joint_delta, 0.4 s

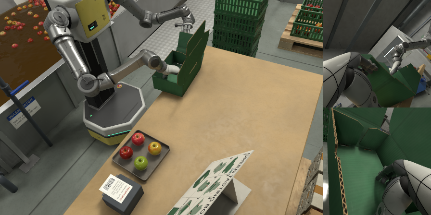R joints 48 34 -51 101 48 -64 17, 667 -42 817, 1 1 -100, 66 75 1, 89, tips 10 -2 133, 25 103 136, 6 104 134, -11 104 131. L joints 8 31 13 102 117 -68 -66, 575 257 884, 35 -78 -52, -20 48 -86, 104, tips 9 10 133, 25 -111 135, 6 -113 135, -11 -113 131. Torso joints 671. Base. Camera 1242 -938 1812, -40 52 -75, 85 52 -10

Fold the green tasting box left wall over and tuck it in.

R494499497494500507496498t500503501i500499500m500500501r500500500 L577500421525447522579500t500500500i499497499m500500500r500500500 B500500500
